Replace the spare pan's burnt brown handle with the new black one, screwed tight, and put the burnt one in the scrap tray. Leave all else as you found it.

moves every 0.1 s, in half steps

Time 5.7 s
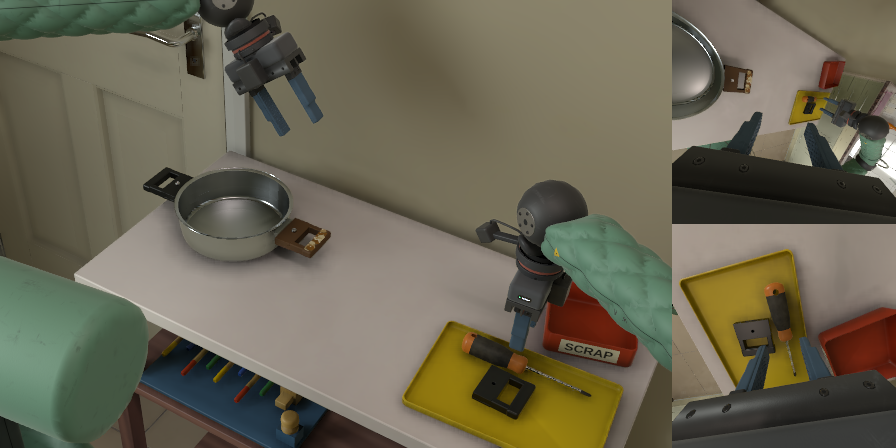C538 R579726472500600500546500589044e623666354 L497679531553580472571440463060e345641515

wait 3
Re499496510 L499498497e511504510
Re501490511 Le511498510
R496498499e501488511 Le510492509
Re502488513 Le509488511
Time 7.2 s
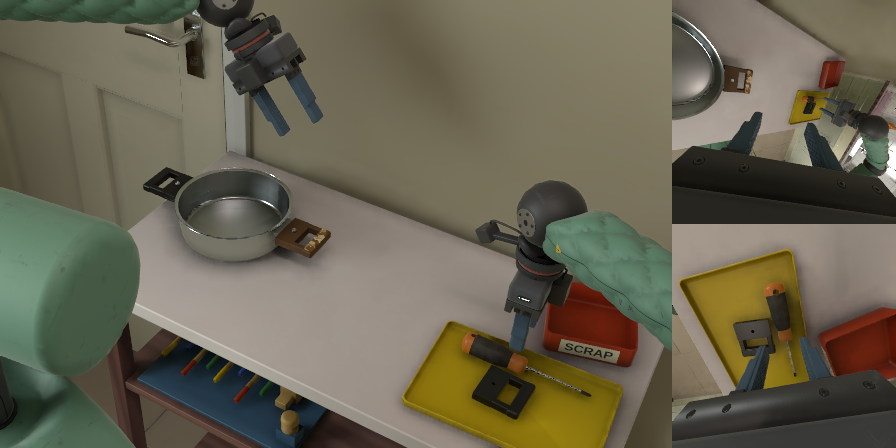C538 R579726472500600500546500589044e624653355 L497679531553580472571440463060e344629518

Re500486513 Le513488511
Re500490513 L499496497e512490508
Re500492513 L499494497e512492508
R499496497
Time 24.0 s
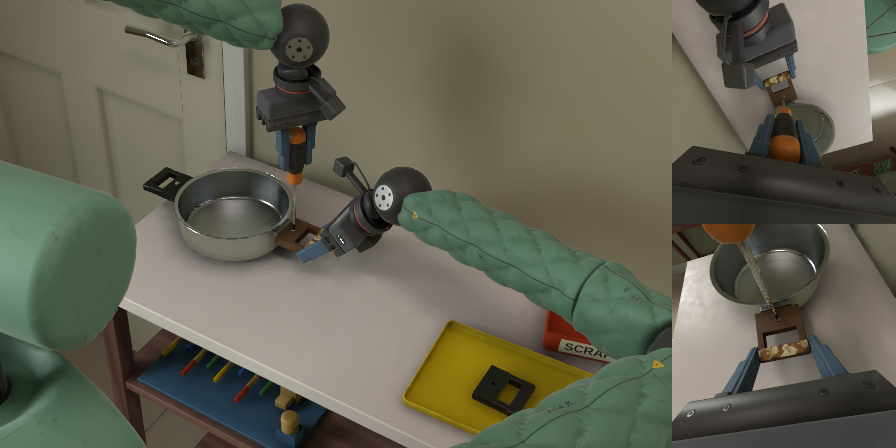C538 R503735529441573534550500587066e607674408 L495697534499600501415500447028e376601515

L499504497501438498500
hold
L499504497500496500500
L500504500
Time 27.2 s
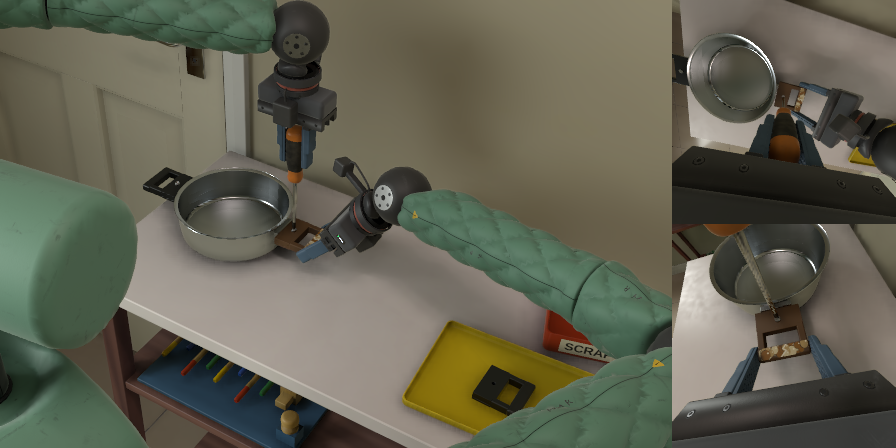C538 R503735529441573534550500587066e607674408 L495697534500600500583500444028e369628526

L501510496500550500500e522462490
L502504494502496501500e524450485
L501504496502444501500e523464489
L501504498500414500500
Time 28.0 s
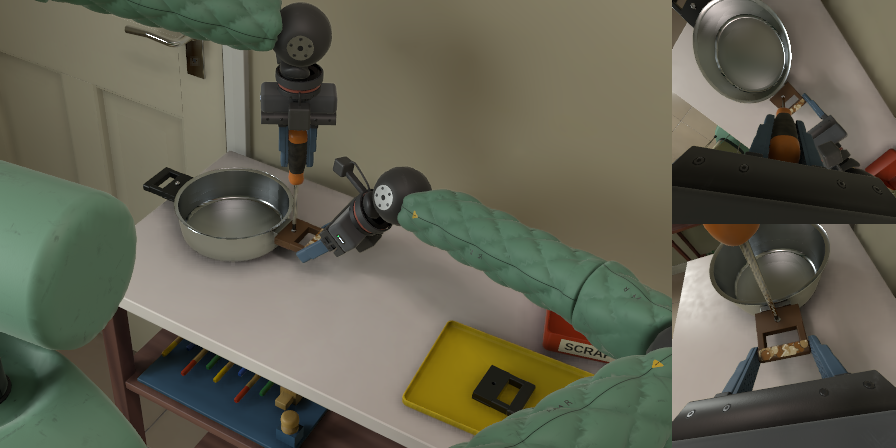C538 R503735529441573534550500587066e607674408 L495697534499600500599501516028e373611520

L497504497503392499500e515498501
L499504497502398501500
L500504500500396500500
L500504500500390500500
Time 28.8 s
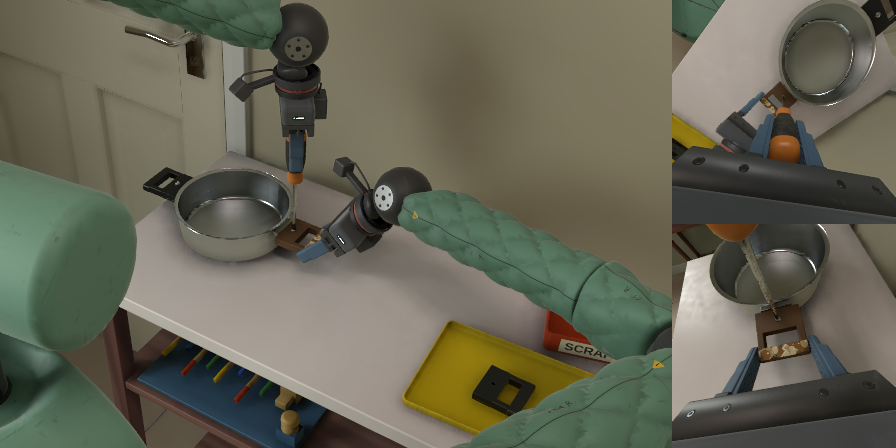C538 R503735529441573534550500587066e607675408 L495697534499600501480499598028e376601515

L499504497500388500500e512510508
L495504496501388498500e510512508
L495504496501390498500e512512508
L499504497500390500500e514514509
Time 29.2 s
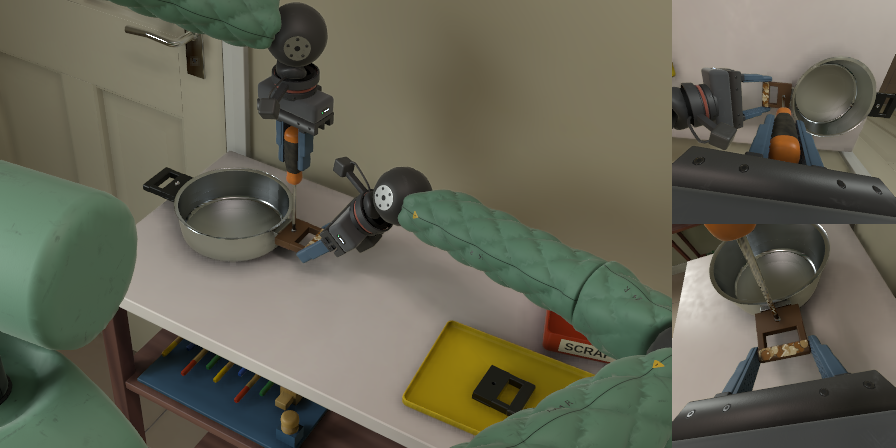C538 R503735529441573534550500587066e607674408 L494697534500600500415500552028e376600514

L499504497500390500500e516514509
L499504497500392500500e514514509
L499504497500390500500e514514509
L499504497500390500500e516514509
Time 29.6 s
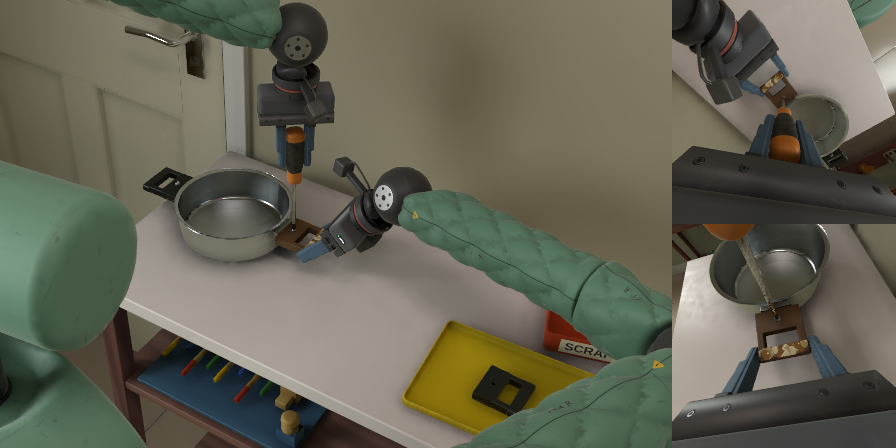C538 R503735529441573534550500587066e607675408 L494697534500600500403500475028e376600514

L502504494502392501500e514512509
L500504494502412501500e513514511
L499504497500454500500
hold
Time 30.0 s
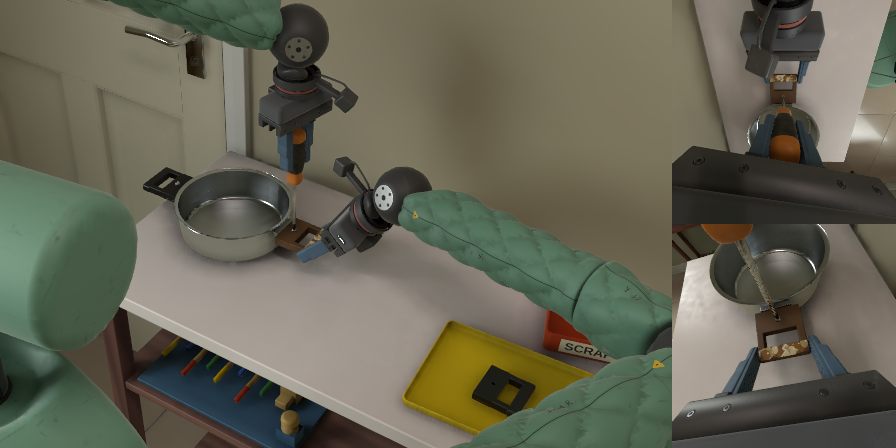C538 R503735529441573534550500587066e607674408 L495697534499600500433500426028e376601514

hold
hold
L499496497500482500500
L499488497500476500500e511508506
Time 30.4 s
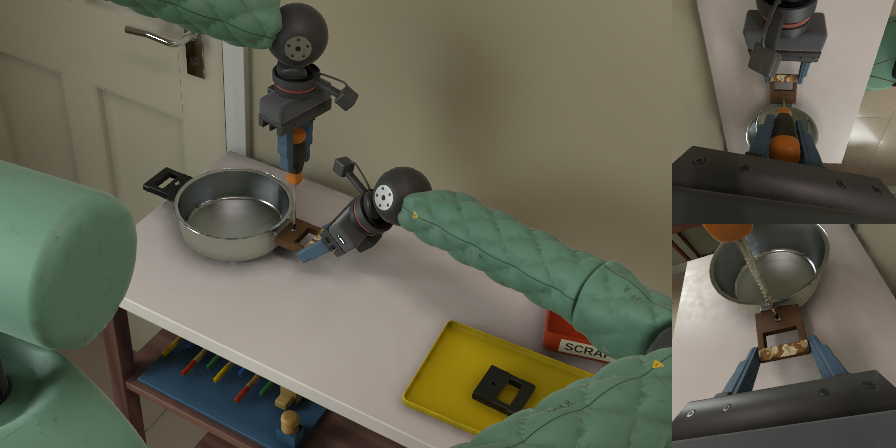C538 R503735529441573534550500587066e607674408 L494697534500600500437500423028e376600514

L499488497500522500500e505528516
L499492497500580500500e500544525
L499496497500608500500e499550529
L499496497500610500500
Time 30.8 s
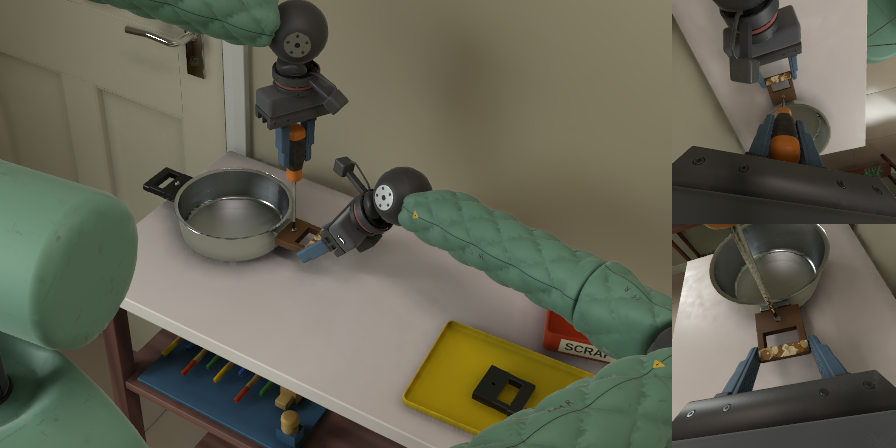C538 R503735529441573534550500587066e607674408 L494696534500600500410500457028e373606517

L498496499500610500500e503548524
L500498500500610500500
L501498498500610500500e508546521
L501496498500614500500
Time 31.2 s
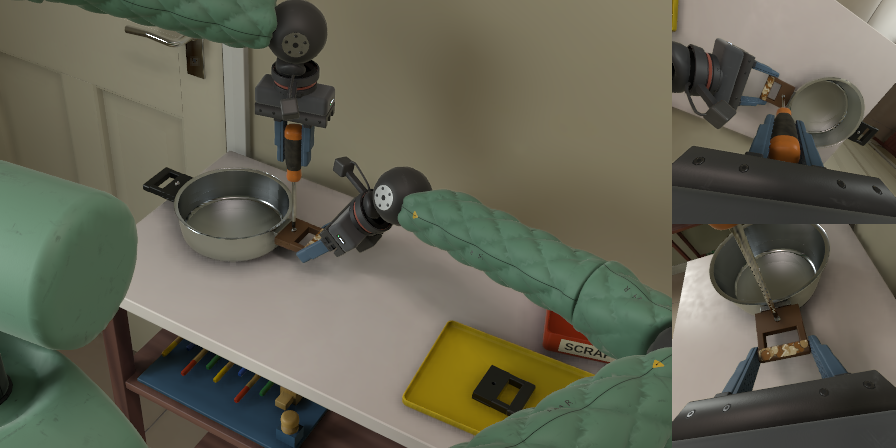C538 R503735529441573534550500587066e607674408 L494696534500600500408500538028e371614521

L503496499499612502500e510542520
L504496499499614502500
L501498498500610500500e509538518
L501496496500612500500
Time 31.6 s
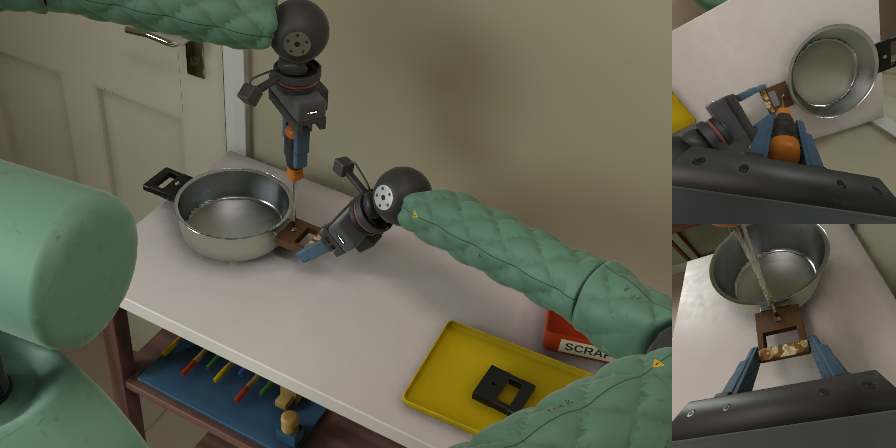C538 R503735529441573534550500587066e607674408 L495696534499600500467500594028e370620524

L501498496500612500500e510538516
L503496499500612500500
L501498498500610500500e510536514
L501496496500610500500
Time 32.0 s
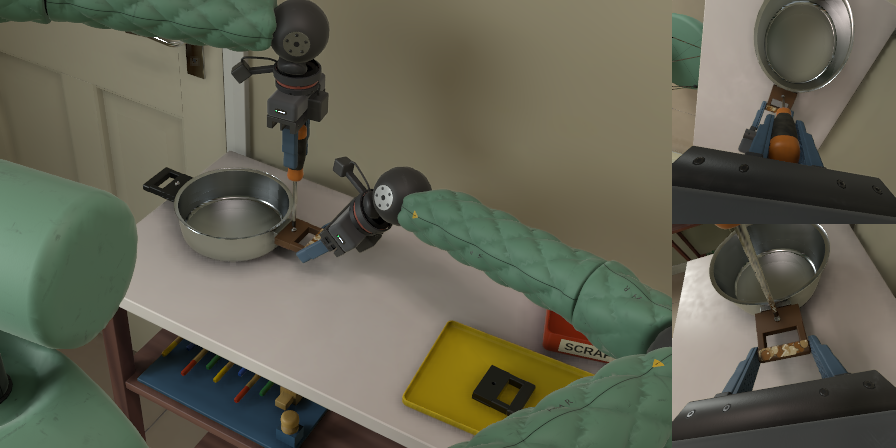C538 R503735529441573534550500587066e607674408 L495696534500600500547500588028e369626526

L500498494500614500500
L502496494500612500500
L501496496500612500500
L501496496500610500500e515510505
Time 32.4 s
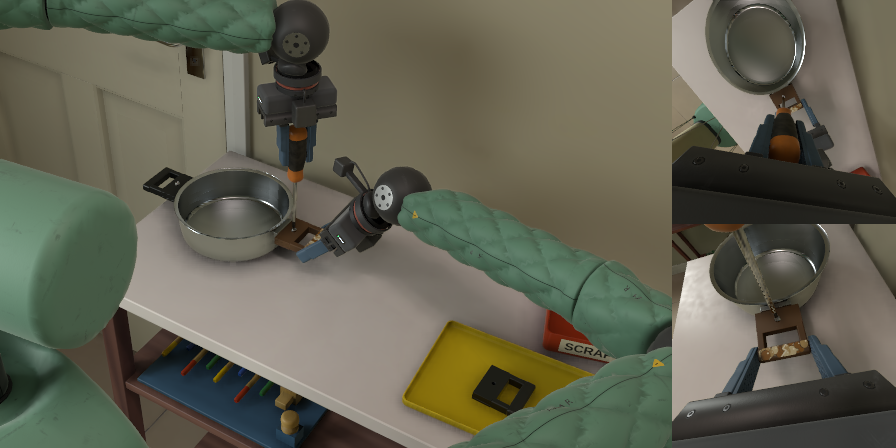C538 R503735529441573534550500587066e607674408 L495696534500600500597500523028e369629527

L501496496500612500500
L499496496500612500500e516504503
L499498496500610500500
L499504496500588500500e518486497
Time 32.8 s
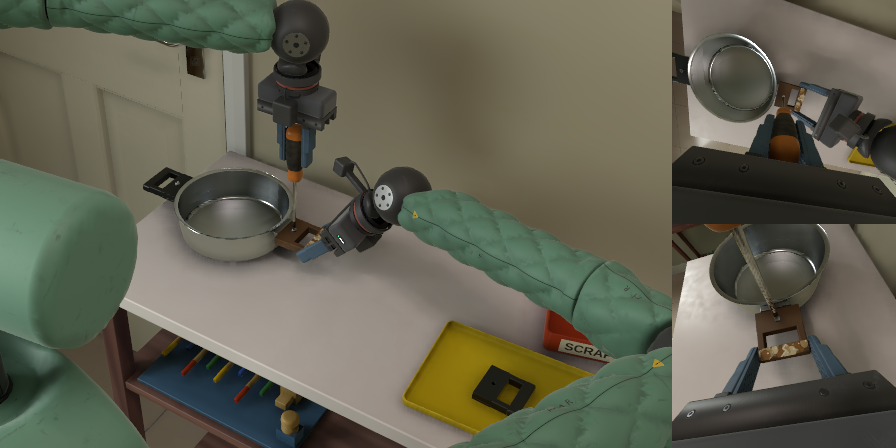C538 R503735529441573534550500587066e607674408 L495696534500600500583500444028e369629526

L499510496500552500500e523460489
L501506496502496501500e527446483
L501502496502442501500
L503502499500416500500
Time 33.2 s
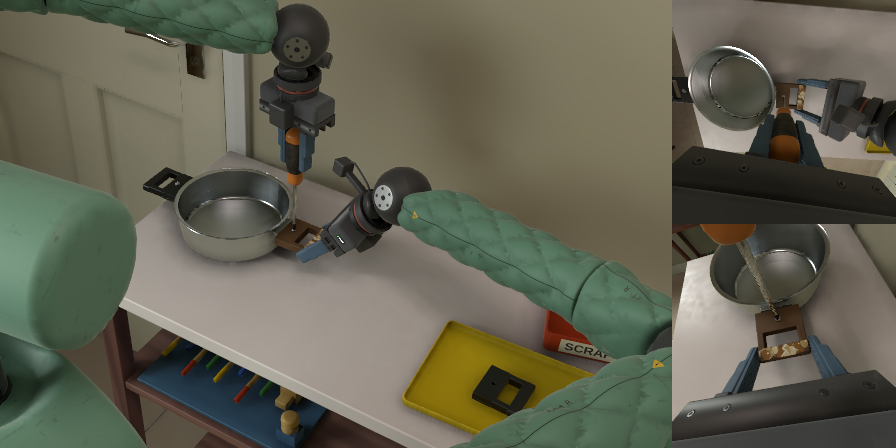C538 R503734529441573534550500587066e607674408 L495697533500600501582501443028e371618523

L502502501500400500500
L502502501500390500500e521482494
L498502499501386498500
L499502497503386499500
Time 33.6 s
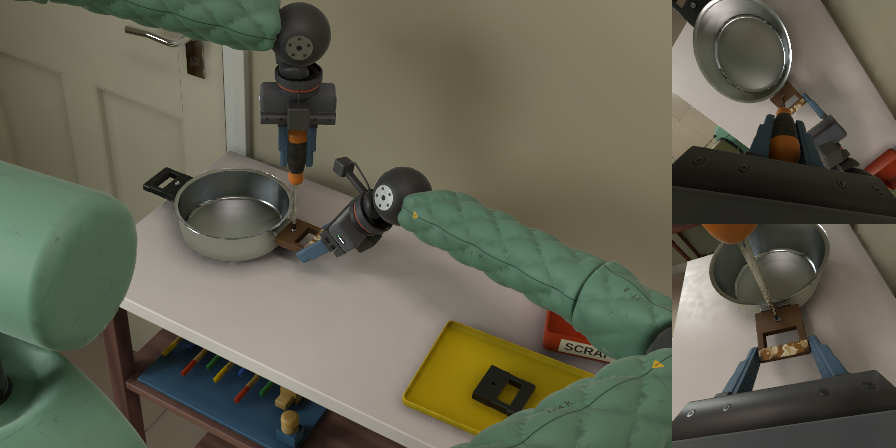C538 R503735529441573534550500587066e607675408 L495697534500600500599500516028e373612520

L500502500502392501500e519494500
L501502498502398501500
L499502502500396500500
L497502501500392500500e524478491
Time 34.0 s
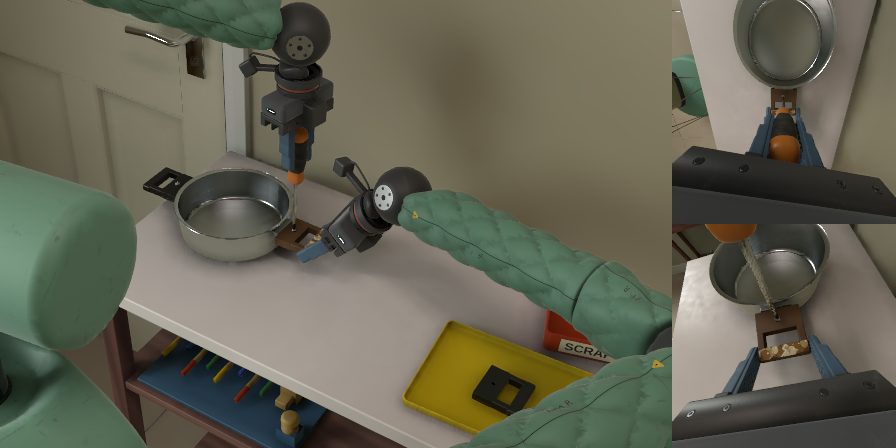C538 R503735529441573534550500587066e607675408 L495697534499600500558501581028e375606517

L497502497503388499500
L499502496504386501500e523482493
L497502497502386501500e521498501
L496502499500388500500e513508506
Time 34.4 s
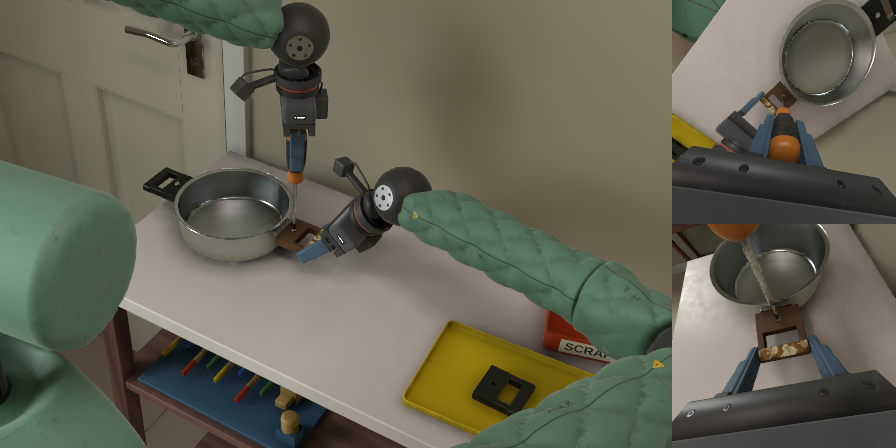C538 R503735529441573534550500587066e607674408 L495697534500600500480500598028e376601515

L496502499500386500500e512512508
L496502499500390500500e514512509
L497502495502388501500e515512507
L497502495502390501500e515510507
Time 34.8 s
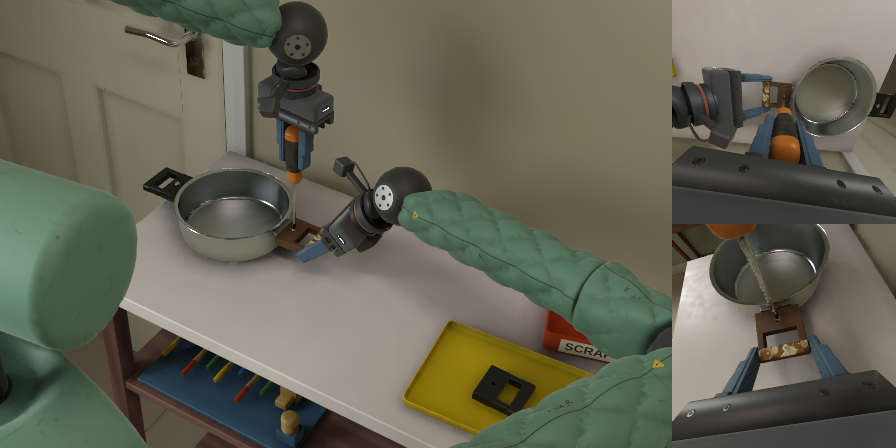C538 R503735529441573534550500587066e607674408 L494697534500600500414500552028e376601514

L497502497500392500500e516512508
L499502497500392500500e516512509
L499502496500392500500e516514509
L499502496500390500500e516514509
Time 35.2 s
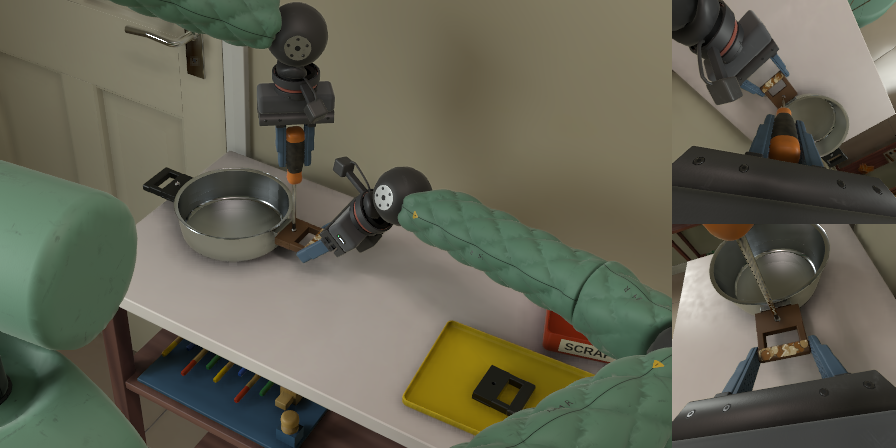C538 R503735529441573534550500587066e607674408 L494697534500600500403500476028e376600514

L499502496500390500500e516514509
L499502496500416500500e515514511
L499502497500458500500
L499502497
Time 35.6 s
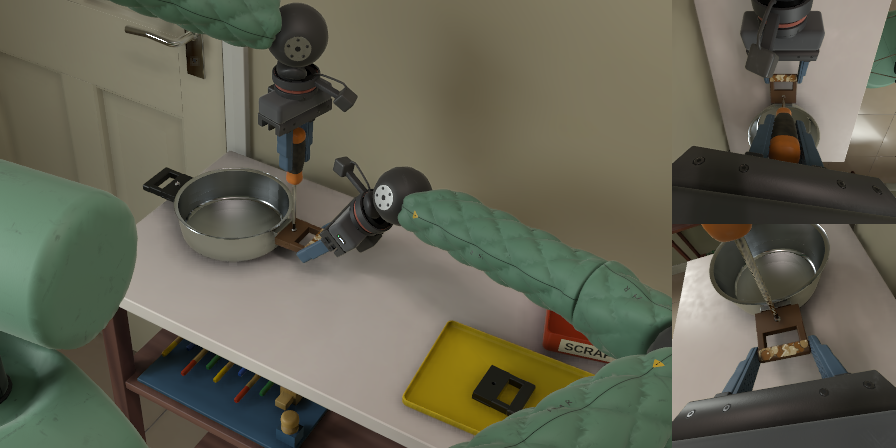C538 R503735529441573534550500587066e607674408 L495697534500600500433500426028e376600514

hold
hold
L499496497500482500500e514514509
L499490497500476500500
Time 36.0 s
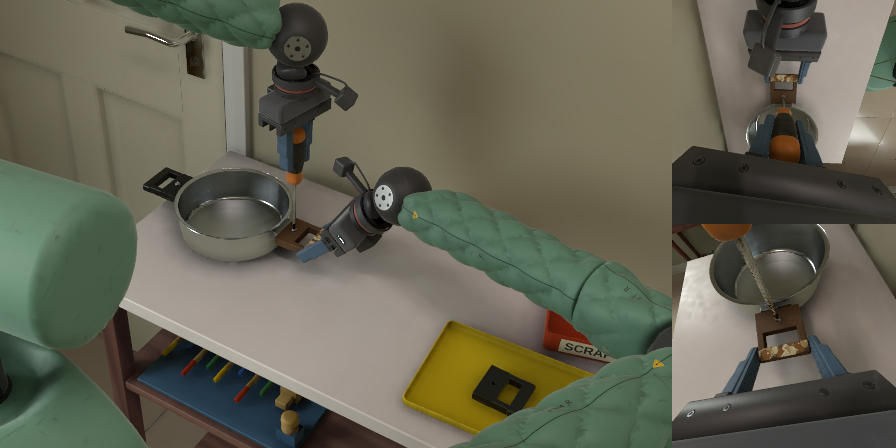C538 R503735529441573534550500587066e607674408 L494697534500600500437500422028e376600514

L499488497500524500500e508526515
L501492498499580502500e502544526
L498498499500606500500e501552530
L499496497500610500500
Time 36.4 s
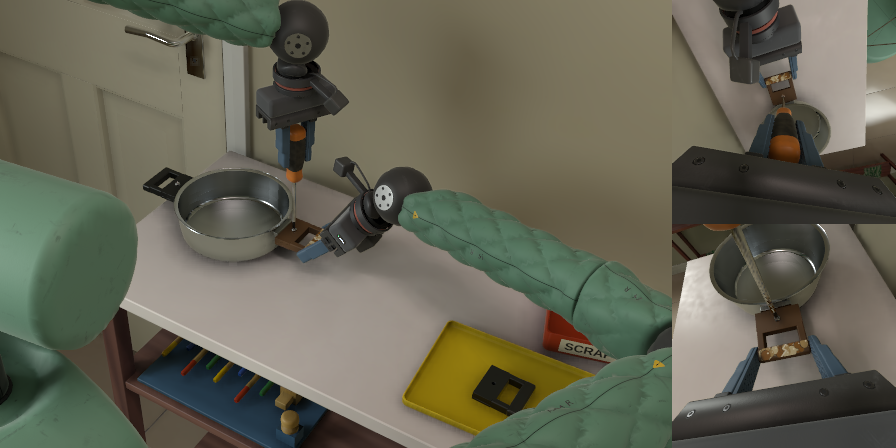C538 R503735529441573534550500587066e607674408 L494696534499600500410500457028e373606517

L499496497500610500500e503548524
L501498498499610502500
L503498499499612502500e507548523
L501496498500614500500
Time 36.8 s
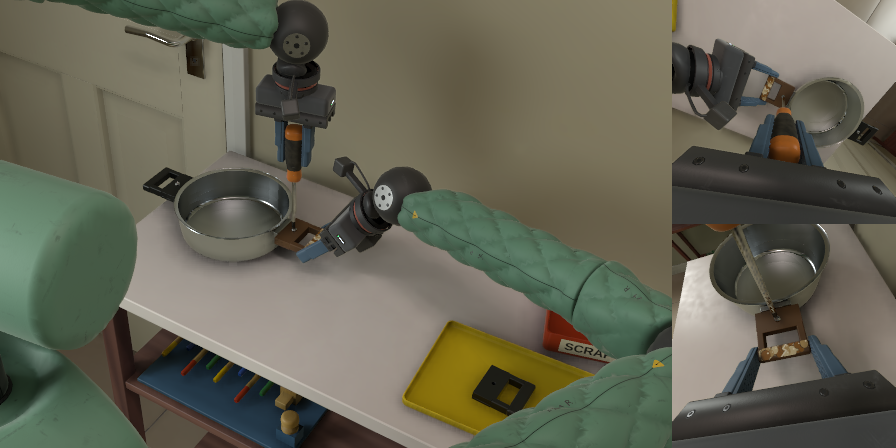C538 R503735529441573534550500587066e607674408 L494696534499600500408499539028e371614521

L499496502498612499500
L500496500498614499500e509540518
L501498498500612500500e511542518
L504496495502610501500e511542518
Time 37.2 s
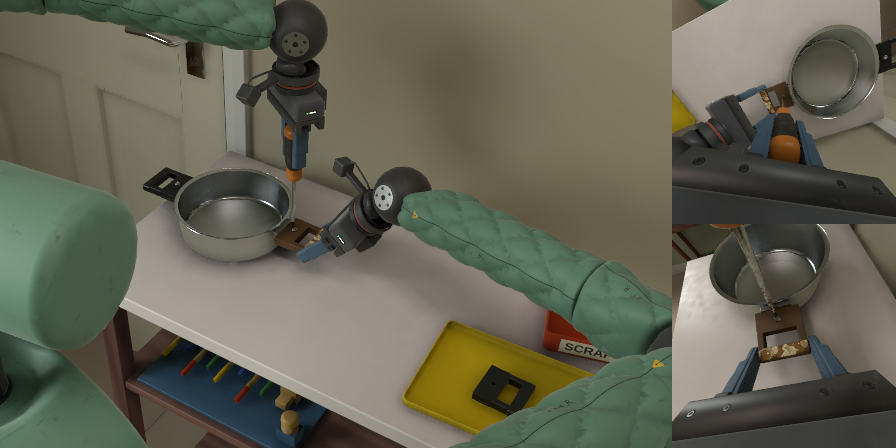C538 R503735529441573534550500587066e607674408 L494696534500600500466500594028e370620524

L503496497500612500500
L501498498500612500500
L501498496500614500500e513532513
L501494496500612500500
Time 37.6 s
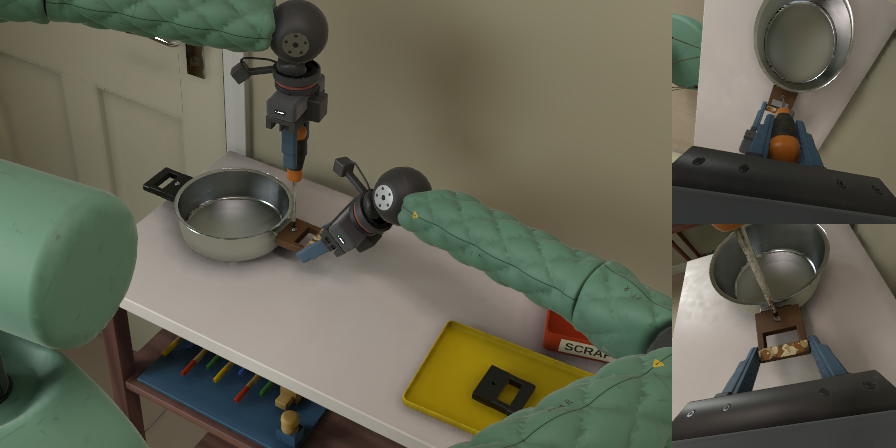C538 R503735529441573534550500587066e607674408 L495696534500600500548500588028e369626526

L501496496500610500500
L503496497500612500500
L502498494502614501500
L499498496500612500500e515508505
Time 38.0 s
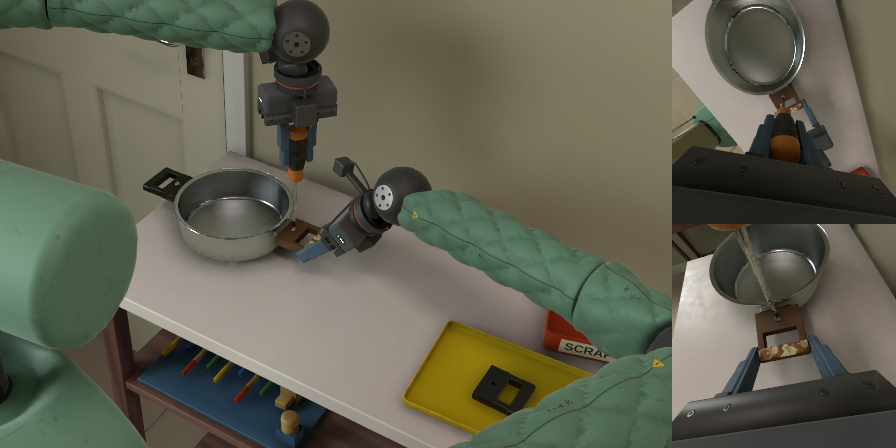C538 R503735529441573534550500587066e607674408 L495696534500600500597500523028e369629526

L500496494500612500500
L499494496500612500500
L499498496500610500500e516504503
L501504496500584500500e518482496
